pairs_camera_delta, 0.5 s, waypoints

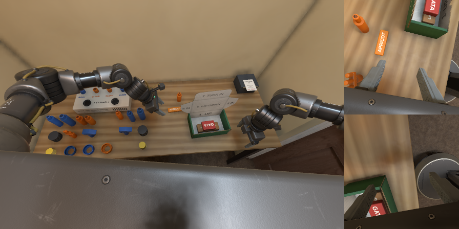R 362 106 736, 0 47 88, 13 88 -47, 100. L -53 -33 769, 47 36 81, 14 87 -47, 60. Base. Head 4 62. Camera 834, 0 -47 -88

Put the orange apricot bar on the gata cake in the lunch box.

R: position x=+0 y=+1 z=-2 rotation rx=+0.0 ry=+0.1 rz=+0.0 | L: position x=+0 y=+2 z=-2 rotation rx=+0.1 ry=+0.0 rz=+0.0 | base forward=+76 left=+0 turn_left=+0.0 | head pan=-0.1 tilt=+0.0
